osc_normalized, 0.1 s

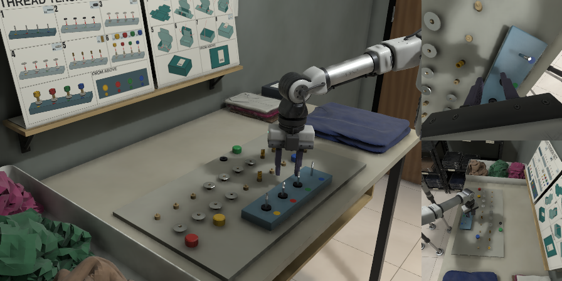R 602 -9 69, 1 0 -100, -69 -72 -1, 38. Base. Camera -42 793 597, 70 -59 -40, -64 -77 0

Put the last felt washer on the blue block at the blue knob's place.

[0.093, 0.004, 0.004, -0.001, 0.000, -0.353, 0.31, 0.000, 0.000, 0.000]
